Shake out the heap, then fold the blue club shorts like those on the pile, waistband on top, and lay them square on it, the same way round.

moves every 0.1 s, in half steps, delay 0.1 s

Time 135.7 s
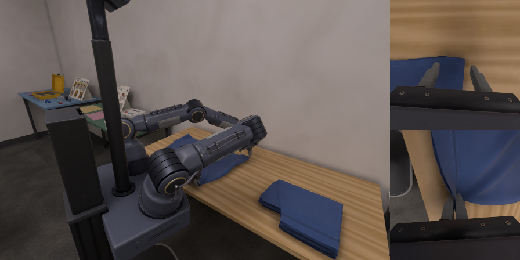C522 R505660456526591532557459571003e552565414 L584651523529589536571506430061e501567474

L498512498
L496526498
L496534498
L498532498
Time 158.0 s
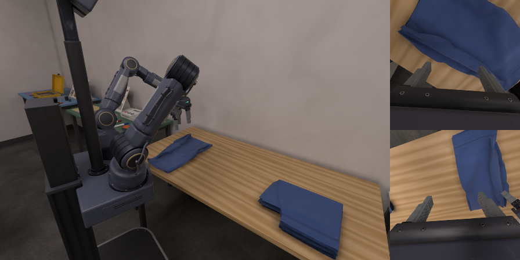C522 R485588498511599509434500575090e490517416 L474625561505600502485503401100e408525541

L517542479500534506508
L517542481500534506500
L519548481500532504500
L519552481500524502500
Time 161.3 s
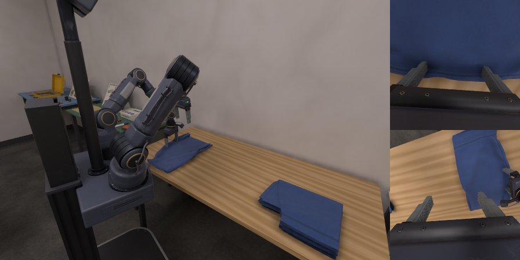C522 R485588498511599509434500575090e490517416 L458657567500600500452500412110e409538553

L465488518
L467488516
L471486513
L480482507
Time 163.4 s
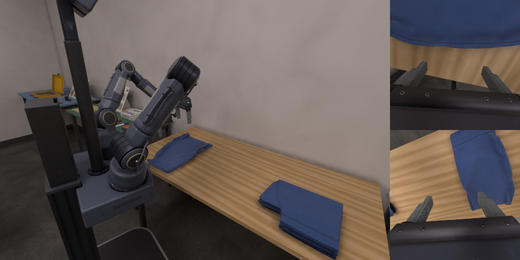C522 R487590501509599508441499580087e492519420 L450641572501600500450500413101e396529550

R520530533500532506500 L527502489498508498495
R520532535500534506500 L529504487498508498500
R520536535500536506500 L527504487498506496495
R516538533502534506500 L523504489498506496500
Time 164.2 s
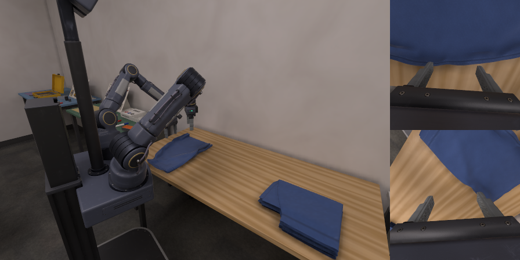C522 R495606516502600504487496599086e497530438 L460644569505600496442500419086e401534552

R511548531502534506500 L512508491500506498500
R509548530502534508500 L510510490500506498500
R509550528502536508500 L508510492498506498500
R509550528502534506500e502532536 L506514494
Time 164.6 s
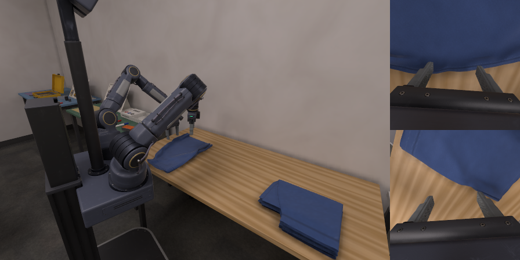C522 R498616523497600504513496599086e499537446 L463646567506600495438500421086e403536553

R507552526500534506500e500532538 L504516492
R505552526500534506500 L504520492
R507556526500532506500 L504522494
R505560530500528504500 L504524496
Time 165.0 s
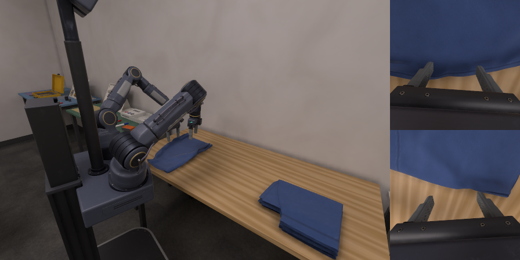C522 R499628529494600505537498593086e499544453 L464650566507600494438500422086e405538555

R500564532500526502500 L502524496
R499568530500526500500 L500524496
R499572526500526500500 L500522496
R497572516500520500500 L500522498
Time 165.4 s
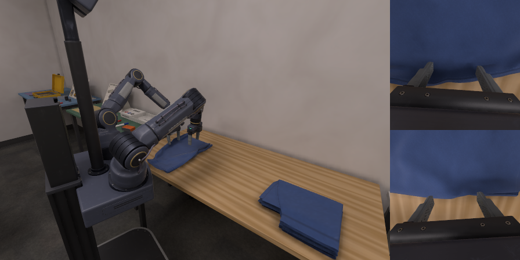C522 R500642536493600505555500584086e498555461 L465655566507600494438500422086e408541556

R500572508500516500500 L498522498
R500564502e497538520 L498518498
R500550498e499530512 L500514498
R498540496e500524510 L500512498
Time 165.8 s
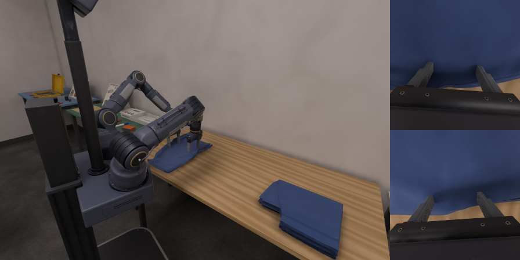C522 R500656538493600505562500578086e497562465 L465660566507600494438500422086e409544557

R500530496 L500508498
R500512498
R500504498
hold
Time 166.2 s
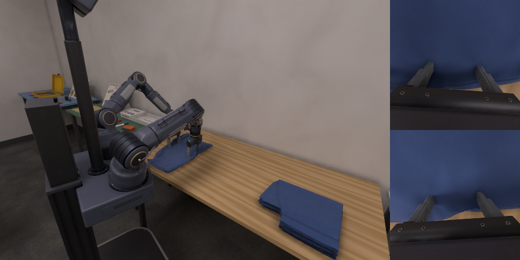C522 R499661538493600505562500578086e498565466 L465661566507600494438500422085e410545557

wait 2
R500502498 L500502498
R500504498500500500490 L500504498500500498492
R500504498500500500490
R500502498502500500490
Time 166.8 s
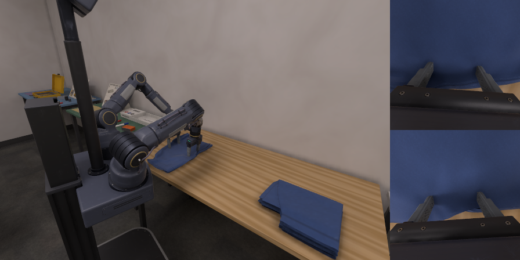C522 R499662538493600505562501578078e497565467 L465662566507600494438500422085e410545557

hold
R500502498500500498503
R500502498500500498500
L498502498
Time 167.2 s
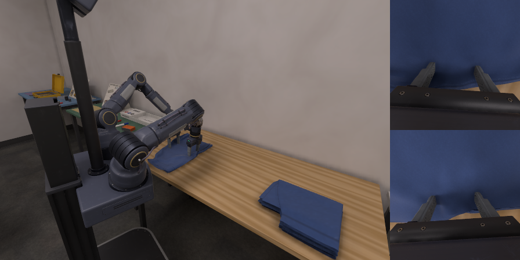C522 R499662538493600505562500578077e497565467 L465662566507600494438500422078e410545557

R500502498502500500495 L498502498500500500493
hold
hold
hold
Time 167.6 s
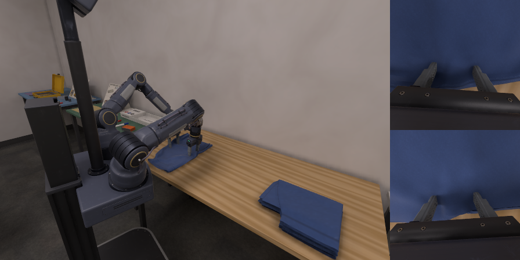C522 R499662538493600505563500578072e498565466 L465662566507600494438500422072e409545557

R500502498500500498492 L498502498500500500493
hold
hold
R500502498502500500500
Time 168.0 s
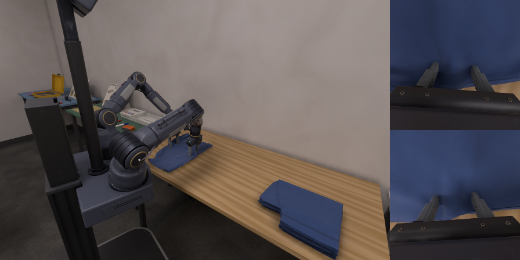C522 R499662538493600505563500578065e497565467 L465662566507600494438500422065e409545557

R500502498502500500493 L500502498500500500493
hold
R500502498500500500493 L500502496500500500492
hold
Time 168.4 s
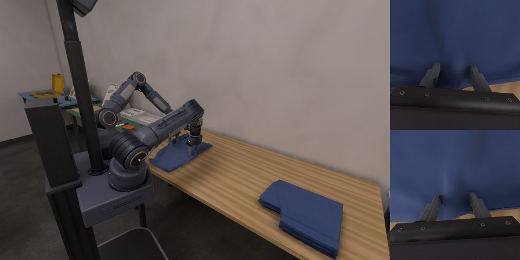C522 R499662538493600505563501578052e498565466 L465662566507600494438500422051e409545557

hold
L498502498
R500502496502500498492 L498502498500500500493
hold
hold
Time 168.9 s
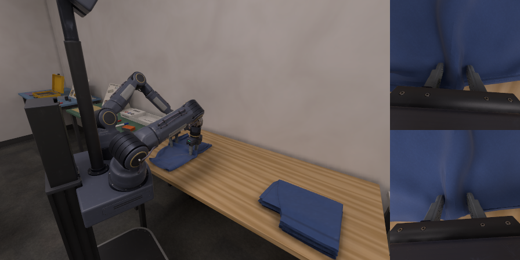C522 R499662538493600505563500578045e498565466 L465662566507600494438500422045e409545557

R500502498
R500502498500500500494 L498502496500500500493
hold
L500502498
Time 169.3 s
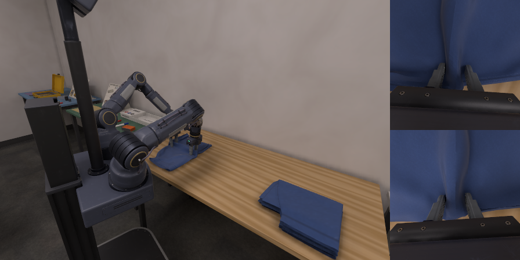C522 R499662538493600505563500578039e498565466 L465662566507600494438500422038e409545557

hold
R500502498500500500492 L500502498500500500493
hold
hold
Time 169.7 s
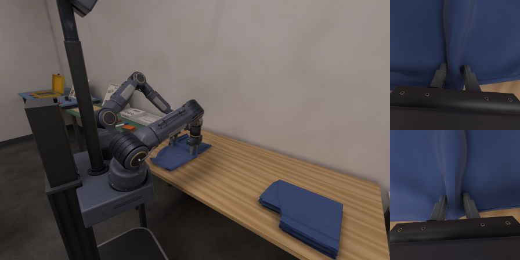C522 R499662538493600505563501578032e498565466 L465662566507600494438500422032e410545557

hold
R500502496502498498493 L498502498500500500493
hold
R500502498500500500500
R500502498
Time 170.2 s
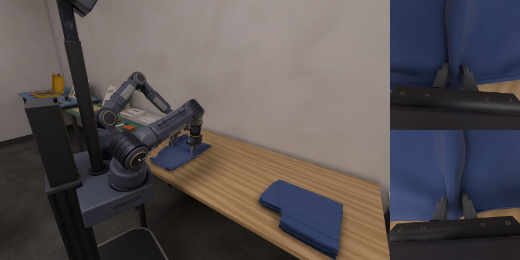C522 R499662538493600506562500578026e498565466 L465662566507600494438500422026e409545557

R500502498500500500492 L498502496500500500492
hold
hold
R498502496
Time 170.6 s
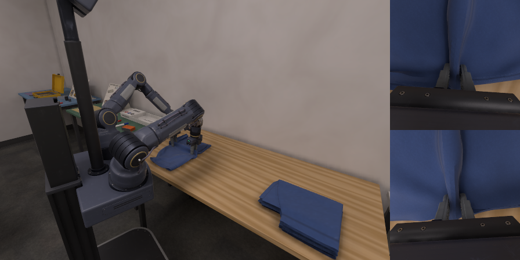C522 R500662538493600505563500578019e498565466 L465662566508600495438500422019e409545557

R498502496500500500492 L498502498500502502493
hold
L500502498500500500500
hold
R500502496500500500492 L498502498500500500493
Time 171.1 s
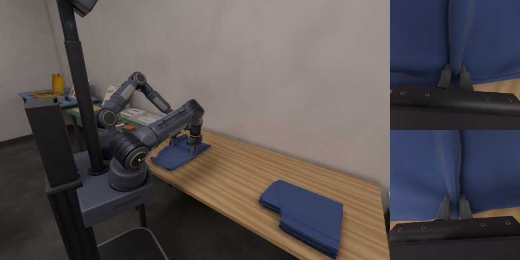C522 R500661538493600506563500578015e498565466 L465662566507600494437500422014e410545557

hold
hold
hold
R498502496500500500494
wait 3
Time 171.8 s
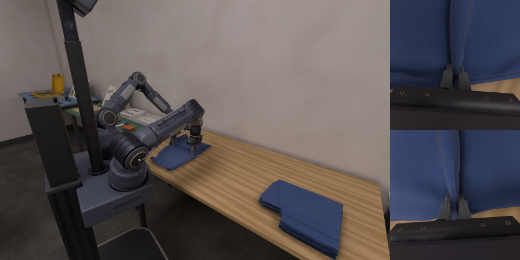C522 R500661538493600506563500578012e498565466 L465662566507600494437500422009e410545557

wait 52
R500498498 L498498498
R500492498 L498492498
R498484496 L498484496
R498476496 L498476496
R498470498 L500468498
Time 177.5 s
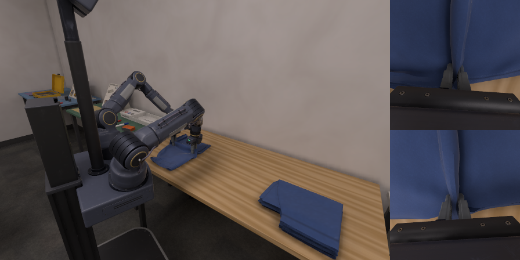C522 R500659538493600506563500578011e498563465 L465659566507600494437500422008e409543556

R498464498 L500464498
R500462498 L500462498
R500462498 L498462498
R500462498 L500464498
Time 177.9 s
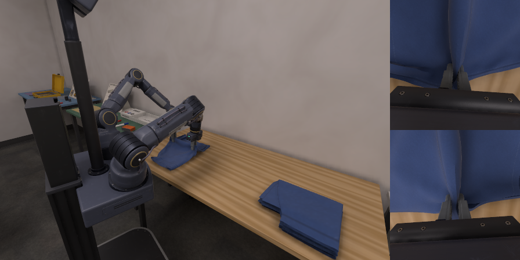C522 R500651538493600506563500578011e498559464 L465652566507600495437500422008e406538555

R498464498 L500464498
R498468496 L500468498
R500474496 L498474498
R500480498 L498480498
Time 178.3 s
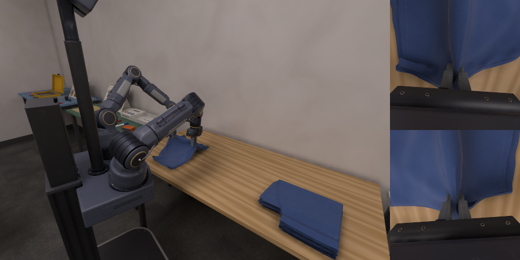C522 R499645538493600506563500578011e497556462 L465645566507600494437500422008e404535553

R500484498 L500484498
R500490498 L500490496
hold
hold
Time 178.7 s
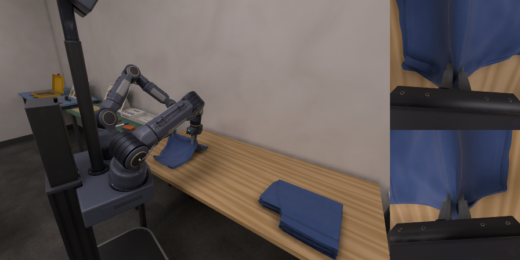C522 R500643538493600505563500578011e497555462 L465643566507600494437500422008e403534552

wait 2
R498494496 L498492498
R498486496 L498486498
R500478498 L498478498
R500474498e492486500 L500474498
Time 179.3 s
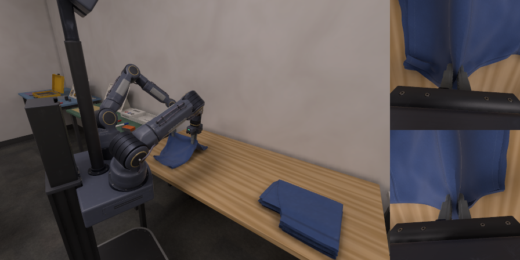C522 R499641538493600506563500578011e497554462 L465641566507600494437500422008e402533552

R498468496 L500466496
R498460496 L498460496
R496454496 L496454496
R498448496 L496450494
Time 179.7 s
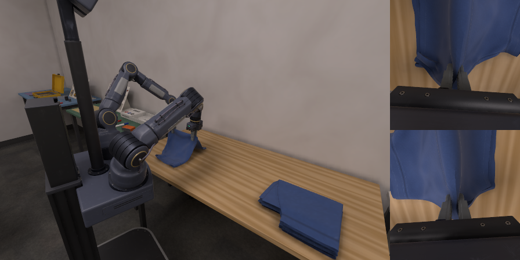C522 R499633538493600506563500578011e496549460 L464633566507600494437500422008e399529549

R498448494 L498448494
R496448492 L498448494
R496448492 L496448494
R496448492 L496448494
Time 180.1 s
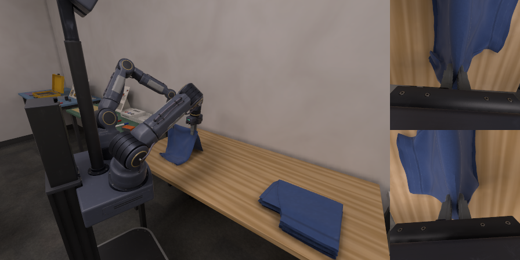C522 R499623537493600506563500578011e495544458 L464623565507600494437500422008e396524546

R496448492 L494448492
R494448492 L494446490
R494448490 L494446490
R493448488 L495448488
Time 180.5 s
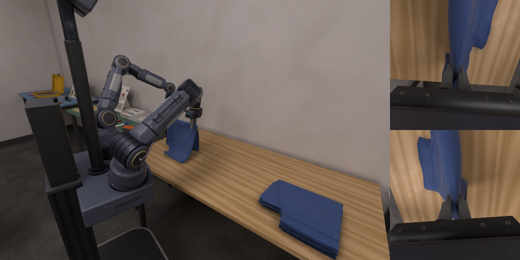C522 R498612536493600506563500578011e494540455 L463612563507600494437500422008e392520542

R493450486 L495452486
R493456484 L493456486
R491460482500502500500e489476485 L493460486500502500500
R489466479500504500500 L495464486500504500500
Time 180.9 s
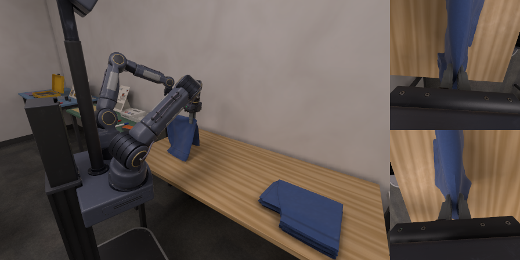C522 R496603533493600506563500578011e492535452 L462603561507600494437500422008e389517538

R489470475500506500500 L495470484500506500500
R491474470500508500500 L497474480500508500500
R492474464500508500500 L499476472500508500500
R492476458500508500500 L502474468500508500500
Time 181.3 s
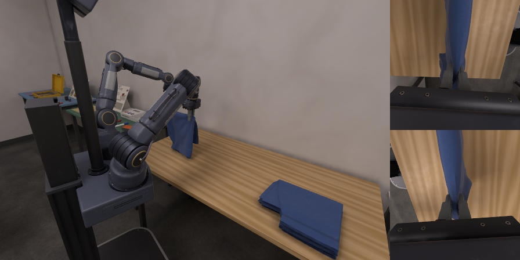C522 R494598527494600506567500574011e491529446 L461598557507600494433500426008e387515535

R494476452500508500500 L502474462500508500500
R497476446500508500500 L504476454500508500500
R499478440498508500500 L507478446500508500500
R499478436498508500500 L509478442500508500500
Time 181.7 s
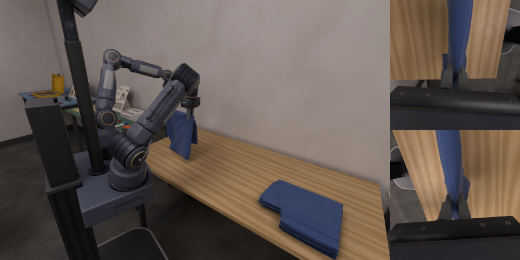C522 R494593517494600506571500570011e490523435 L462593548507600494429500430008e386513532

R499480430500508500500 L509480438500508500500
R500480424500508500500 L509482434500508500500
R502484420500508500500 L509484428500508500500
R504486418500506500500 L512484424500508500500
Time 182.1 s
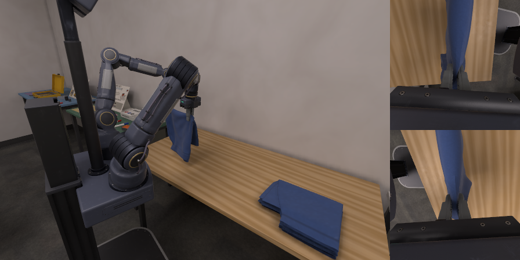C522 R494589502495600507575499566011e488516421 L465590535506600493425500434008e386511529

R504486412498506502500 L512486420500508500500
R504488410498508502500 L512488418500508500500
R504490416500508500500 L512492422500506500500
R504494424500506500500 L511494428500506500500
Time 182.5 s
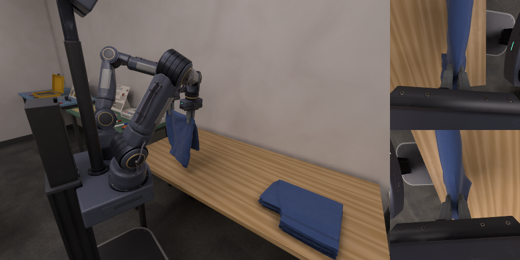C522 R495587484495600507579500562011e482511405 L467587519506600494422500438008e388510527

R501494436498504500500 L509496440500506500500
R501496446498504500500 L506496452
R500498460 L504498464498502500500
R501498470500502500500 L503498472498502500500
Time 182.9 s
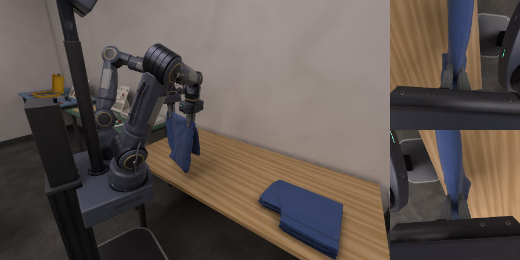C522 R496587472495600507580500560011e475509396 L469587508505600493420500440008e391510526

R499498484 L501498484500502500500
hold
R498498500
hold
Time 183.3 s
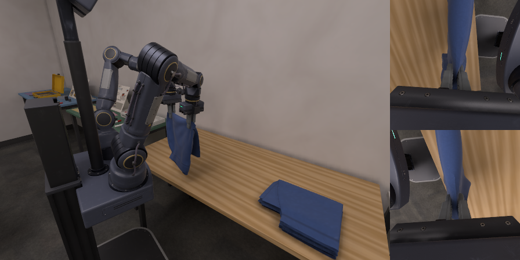C522 R496587470495600507580500559011e474508395 L470587506505600493419500441008e392510526

hold
hold
L498498500
R498498500
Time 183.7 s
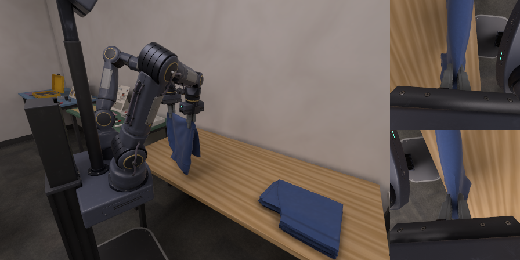C522 R496587470495600507580500559011e474508395 L470587506505600493419500441008e392510526

hold
hold
hold
hold
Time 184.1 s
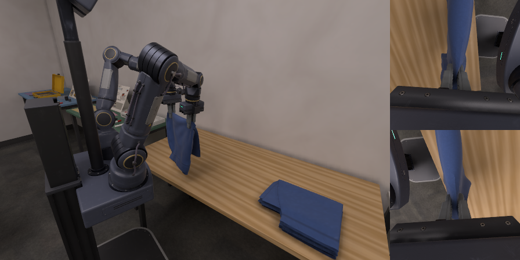C522 R496587471495600507580500559011e474508395 L470587506505600493419500441008e392510526

hold
hold
hold
hold
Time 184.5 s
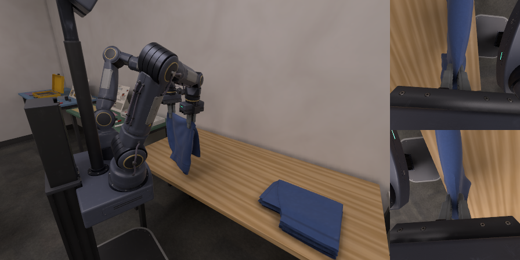C522 R496587471495600507580500559011e474508395 L470587506505600493419500441008e392510526

hold
hold
B500498501
B501493502
R498498498 B503486503
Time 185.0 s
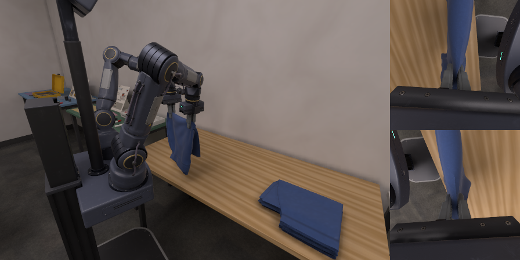C522 R496587471495600507580500560011e475508394 L470587506505600493420500441008e393510525

B504479504
B505473505
B506467507
B508461508
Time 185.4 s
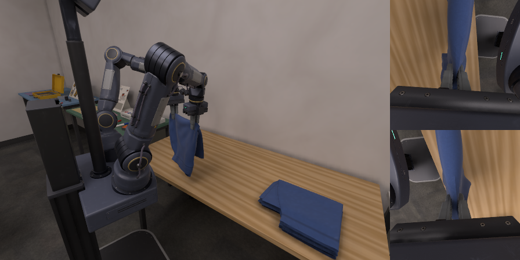C522 R503587465495600507580500561011e484508388 L476587501505600493420500440008e399510517

B509455509
B509451510
B510445511
B512442512
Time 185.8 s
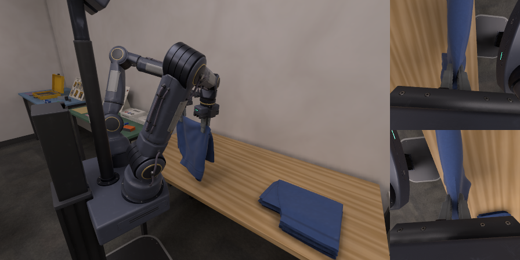C522 R516587455494600507578500563011e501508376 L489587489505600493422500437008e412510503

B513437513
B513434514
B513431514
B514430514
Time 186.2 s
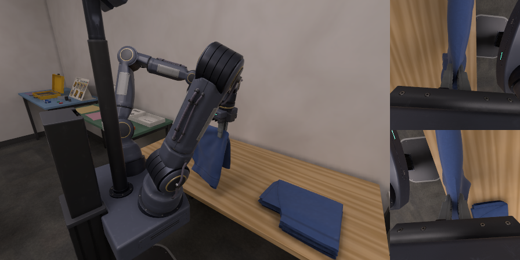C522 R536587441494600507575500566011e524508362 L507587474506600494424500434008e431510485

B515427515
L498498500 B515425516
B514426515
B515425516
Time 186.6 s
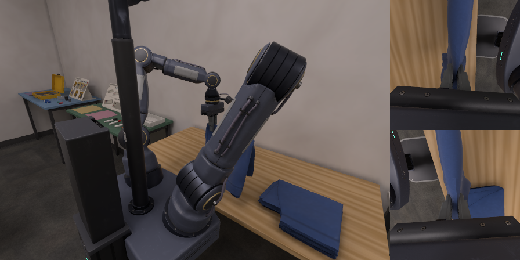C522 R559587426494600506572500569011e551508346 L528587458506600494427500431008e452510465

B515427515
B514429515
B514428515
B514432514
